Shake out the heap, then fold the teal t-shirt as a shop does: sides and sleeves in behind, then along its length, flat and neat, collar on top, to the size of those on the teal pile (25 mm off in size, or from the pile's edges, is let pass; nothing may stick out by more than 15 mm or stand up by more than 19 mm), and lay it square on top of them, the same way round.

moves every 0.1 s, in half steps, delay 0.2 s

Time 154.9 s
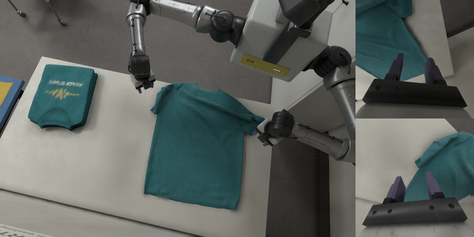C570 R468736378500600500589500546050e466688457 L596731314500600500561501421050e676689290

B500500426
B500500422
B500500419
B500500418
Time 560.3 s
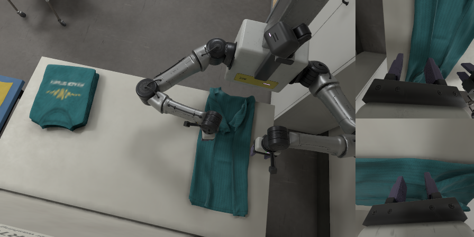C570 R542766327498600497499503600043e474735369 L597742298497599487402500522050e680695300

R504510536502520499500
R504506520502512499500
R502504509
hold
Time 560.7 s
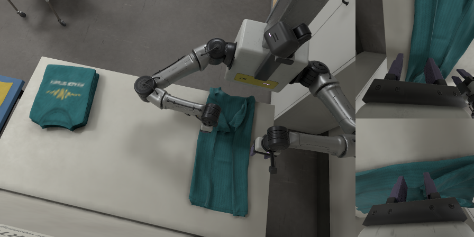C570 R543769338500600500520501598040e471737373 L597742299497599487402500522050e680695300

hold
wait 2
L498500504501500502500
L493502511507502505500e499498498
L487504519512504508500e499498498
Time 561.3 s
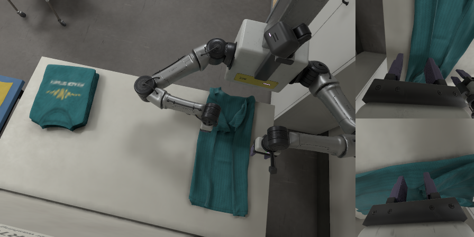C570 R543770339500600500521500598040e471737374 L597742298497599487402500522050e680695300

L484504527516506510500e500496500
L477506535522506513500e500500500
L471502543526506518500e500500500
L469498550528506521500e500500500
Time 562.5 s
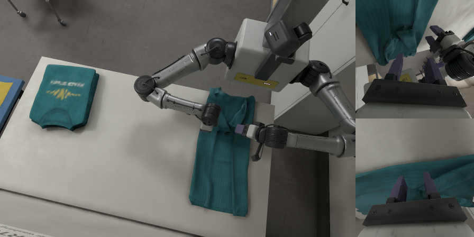C570 R543770339500600500521500598040e471737374 L578736325456579542416447510050e680695300

L444434508547466536500e500502500
L444436487544460533500e503500500
L449442468543452529500e500502500
L454452450542446525500e502504499
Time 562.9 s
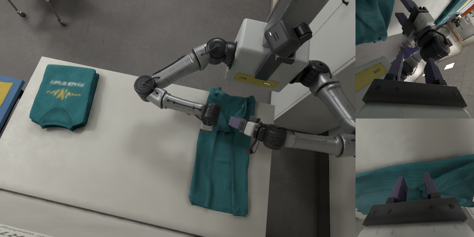C570 R543769339500600500521500598040e471737374 L567725331433551553431430480050e680694300

L463466435538442517500e502504499
L472482424536438509500
L485500421533436501500e502506499
L498516420529436494500e502508499
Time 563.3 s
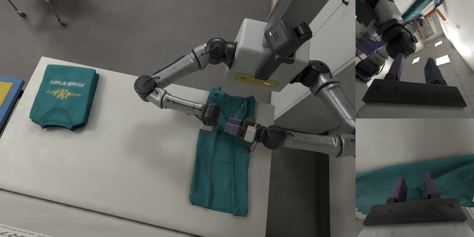C570 R543769339500600500521500598040e471737374 L556713322407519531465434434050e680694300

L510532426525440484500e503510497
L522544436522444476500e503510497
L534556450520450468500e503512497
L542564466520458462500e503514497
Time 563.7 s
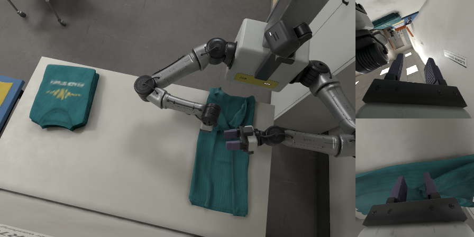C570 R543770339500600500521500598040e471737374 L554715307402518495495449414050e680696300

L551566483518466456500e505514496
L557568499517476452500e503512497
L563566512518484448500e503512497
L568562524520490446500e503514497
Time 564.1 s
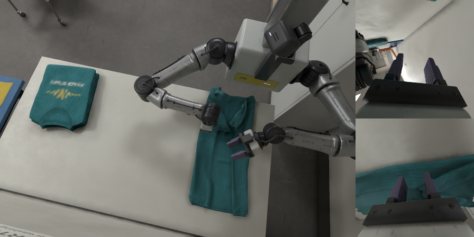C570 R543770339500600500521500598040e471737374 L562727298416544468514461409050e681699299

L570554532518496448500e503512497
L569548538518502450500e502510499
L569538544519506452500e503512497
L566530544519510455500e499512498
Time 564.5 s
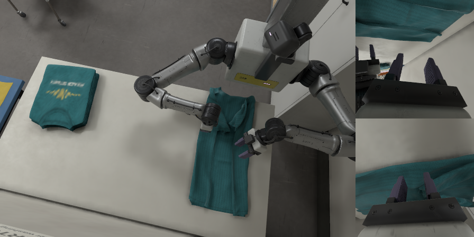C570 R543769339500600500521500598040e471737374 L578742302446579470509470405050e682702299

L562522542519512458500e503510497
L556516541519514463500e502508499
L550510537515514469500e502508499
L544506530514514473500e502508499
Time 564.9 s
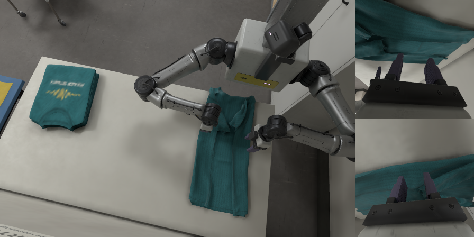C570 R543770339500600500521500598040e471737374 L592749311474595484495482402050e683704298

L538502526512512477500e499508498
L528500521510510484500
L520500514508506488500
L512500508503504492500
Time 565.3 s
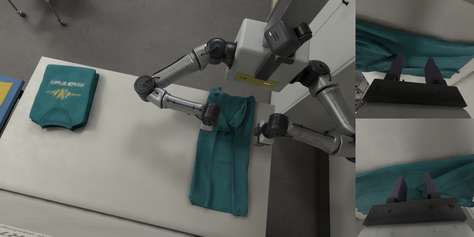C570 R544769339500600500521500598040e471737374 L602751318494600496482495402050e684706298

L505500503502502496500
hold
hold
R500502500 L498512501500500500503
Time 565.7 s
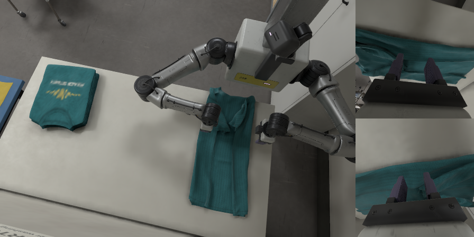C570 R544770339500600500521500598040e471737374 L605751320500600500479500402050e684706298

R500506500 L497526505500500500496
R498512501 L493546511
R500516503 L492560515500500500492
R501518502 L490570516
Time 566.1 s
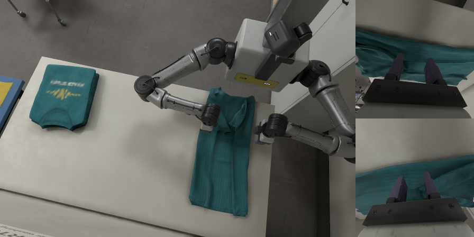C570 R544770338500600500521500598040e471737374 L605753321500600500479500402051e683707298

R503518500 L490568516500500500490
R502516499 L492562515
R500514500 L493554511
R498510501498502501500 L497538508
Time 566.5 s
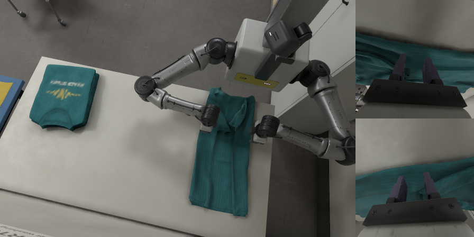C570 R544774339500600501521499598040e471739375 L603767324500600500479500402040e679716296

R500510500 L497526505
R500524500 L498530501
R500540500 L500542500
R500536500 L501538502
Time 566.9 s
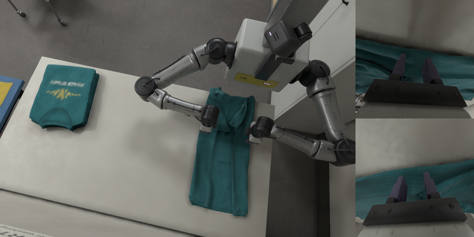C570 R544776339499600500522500598040e471740375 L602776326500600500479500402040e677721296

R500524500 L500524503
R500512500 L500512500
R500500500 L499498498
R500472500 L500472500
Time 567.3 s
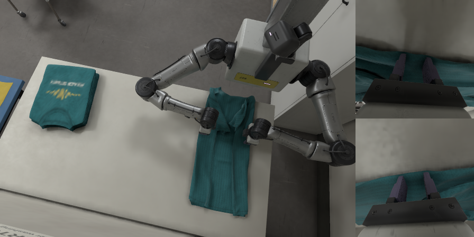C570 R544783339499600500522500598040e472744376 L602783326500600500479500402040e677726296

R499448496 L499450496
R493452467 L494454465e511462501
R486472438e509482477 L488472437
R483490425e510484475 L486488422
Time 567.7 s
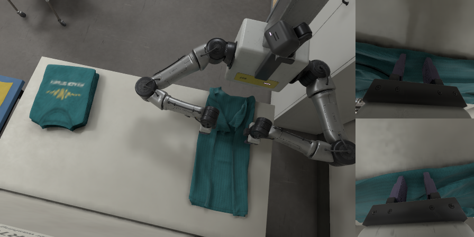C570 R544778339499600500522500598040e471741375 L602778326500600500479500402040e677723295

R482498423e513492476 L486496422
R482508426 L486508425
R484516429 L486516431
R491532455 L491532455
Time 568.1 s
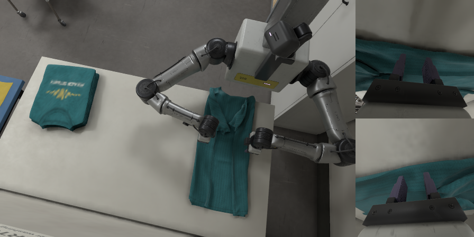C570 R540774324500600500522500598040e474738370 L599774311500600500479501402040e679720296

R497542484 L497542484
R500540503 L500540503
R500526503 L500526506
R500512500 L500510500
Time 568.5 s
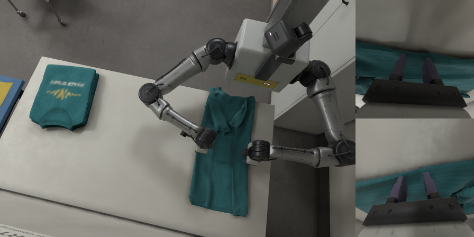C570 R538780314500600500522500598040e476741367 L597780301500600500479501402040e678723296

R500498497 L500498497
R500472500 L500474500
R499448496 L499450496
R494452468 L494452468
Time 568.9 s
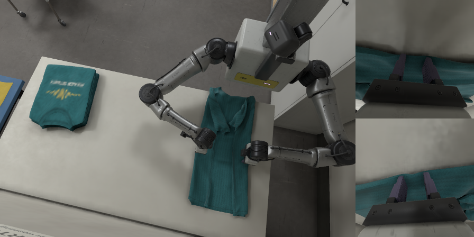C570 R538783314499600500522500598040e476743367 L597783301500600500479500402040e677725296

R489472438 L491472437
R486490422 L488488421
R485498421 L488498421e486496499
R485506424e527492464 L488508424e480500496
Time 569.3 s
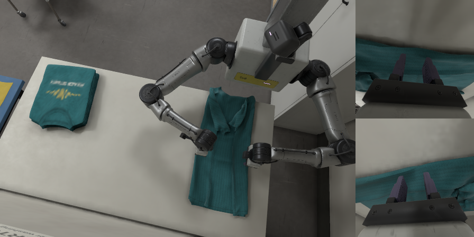C570 R537775308500600500522500598040e478739364 L596775295500600500479500402040e677721296

R487516432 L490516430e476510497
R491530455e516498481 L492530457e484516500
R497544484e509518495 L497542484
R500538500e504522502 L500540500
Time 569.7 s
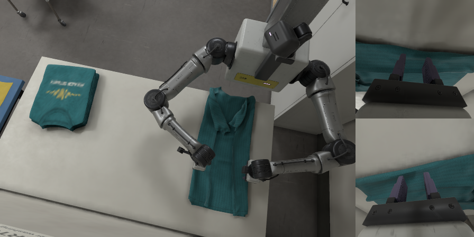C570 R534775292500600500522500598040e484737356 L593776279500600501479501402040e673722295

R501528504 L501526504
R500514500 L500514500
R499498498 L499498498
R499472498 L500474500
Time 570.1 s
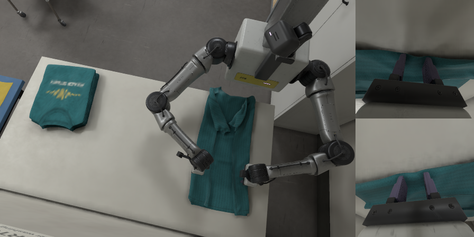C570 R534783290500600500522500598040e485741355 L593783277500600500479500402040e672725295

R499450496 L500450497
R494454468 L496452467
R489472438 L492472436
R485488424 L491488421
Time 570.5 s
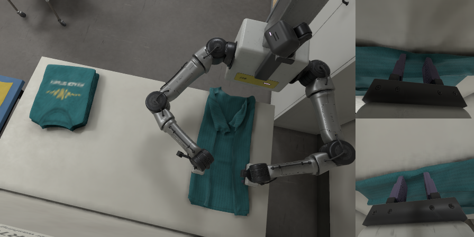C570 R533778290499600500522500598040e485739355 L593778277500600500479500402040e672723295

R483496422 L491498421
R483506425 L490508424
R486516431 L491518431
R491532455 L494532456e464512501
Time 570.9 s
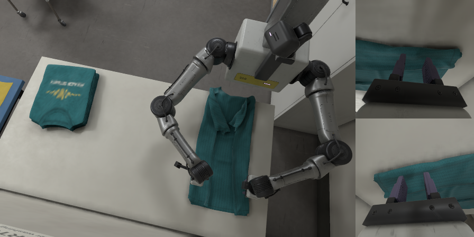C570 R530774275500600500522500598040e493736347 L591774261500600500479501402040e665722295

R497542484 L497542484
R500540500 L500538500
R501528502 L500526503
R500512500 L500512500
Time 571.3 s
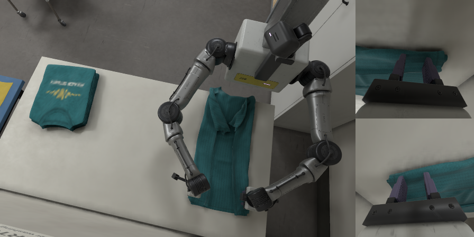C570 R528780265500600500522500598040e500737342 L590780251500600501479501402040e658725295

R499498498e497494503 L500500497
R500476500e496482501 L500478500
R500454500e497474497 L500454500
R500432494e500464494 L499430493
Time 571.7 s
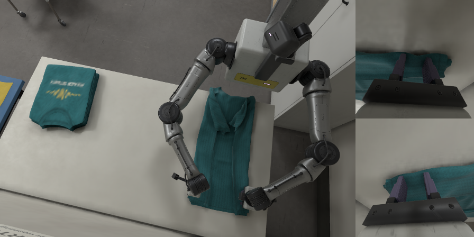C570 R528783265500600500522500598040e500739342 L590783252500600500479500402040e658727295

R498424488 L498424488
R498448491 L497448490
R499482496
hold
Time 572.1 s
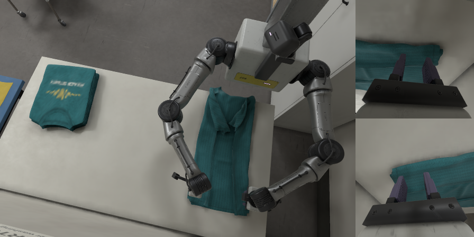C570 R528770264499600500522500598040e500732341 L590770251500600500479500402040e658720295

L501502504
R500500500
L499498498498494501500
L496500501497486500500
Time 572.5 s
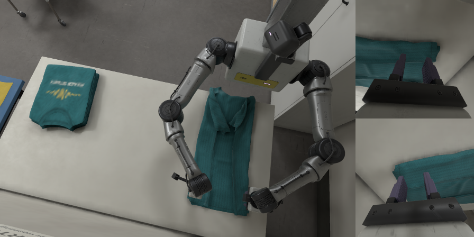C570 R528768264499600500522500598040e500730340 L590768251500600500479500402040e657719295

L493500504496476501500
L490500506496466501500
L490500503494462500500
L490500503494462500503
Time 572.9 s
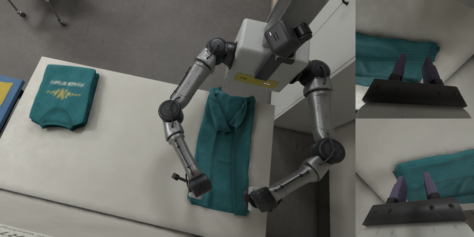C570 R528768264499600500522500598040e500730340 L589768251500600498489498401040e658719295

L488502505493462501500
L490502506493462501500e496490501
L491502505494462500500
L491500502496462501495
